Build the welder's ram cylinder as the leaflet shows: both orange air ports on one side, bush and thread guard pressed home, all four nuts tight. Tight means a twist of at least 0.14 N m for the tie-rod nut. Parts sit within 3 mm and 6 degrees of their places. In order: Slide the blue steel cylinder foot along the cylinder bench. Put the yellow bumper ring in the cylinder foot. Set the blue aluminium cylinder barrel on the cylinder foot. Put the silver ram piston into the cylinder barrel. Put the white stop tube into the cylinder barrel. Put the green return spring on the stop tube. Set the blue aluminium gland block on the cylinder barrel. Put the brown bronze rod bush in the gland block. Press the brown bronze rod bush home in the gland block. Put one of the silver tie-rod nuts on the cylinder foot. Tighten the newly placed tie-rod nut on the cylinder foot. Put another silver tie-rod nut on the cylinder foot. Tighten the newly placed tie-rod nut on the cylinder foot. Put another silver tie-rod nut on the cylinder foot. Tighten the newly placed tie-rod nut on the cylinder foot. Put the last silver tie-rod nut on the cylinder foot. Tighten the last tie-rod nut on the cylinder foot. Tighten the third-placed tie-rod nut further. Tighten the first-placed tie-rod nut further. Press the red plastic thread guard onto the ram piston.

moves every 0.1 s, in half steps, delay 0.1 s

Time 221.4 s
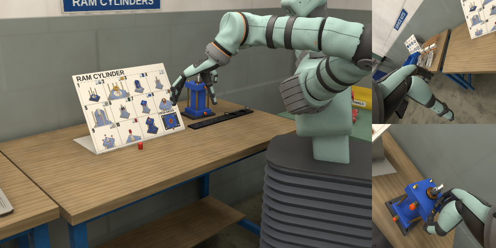C519 R527605693500600500422500563011t515522590i514556591m506537559e616538691 L506567485500600500600500501081t513510603i518411604m503410605e594527448

Rm500500502
R502498502498500500500t500502501i500498501m499500502
R502498502498492500500t500504501i500496501
R504498501500484500500t500504500i500495500
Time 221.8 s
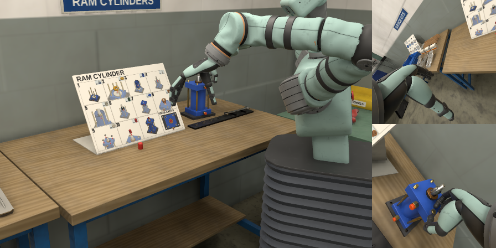C519 R527605694500600500421500562010t514523590i514555592m505537561e616538691 L506567485500600500600500500081t513510603i518411604m503410605e594527449

Rt500504500i501495500m500500501
R502498500500504498500t500498500i500499500
R502498498500536498500t500503498i501496498m500500499
R502498498500570500500t501510494i502491494m500500497
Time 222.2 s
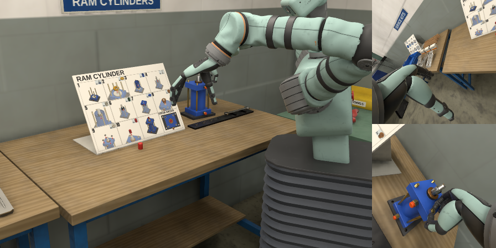C519 R527605694501600500421501562006t514525591i515551591m505537562e615538691 L506567485500600500600500500081t513510603i518411604m503410605e594527448

R502498498500592500500t502518490i503484490
R502496498500604500500m500500497e412474471
R500494498502608500500t503515493i502487493m500500497
R500494498502608500500t503514494i501489494
